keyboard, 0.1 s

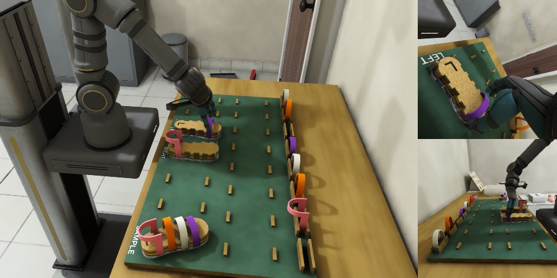R 9 582 849, 27 96 -3, 13 0 99, 63, tips 13 2 104, 17 78 105, 3 77 105. Base. Camera 650, 1 61 79, 100 -1 0

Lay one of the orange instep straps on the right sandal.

> d12 r4 w5
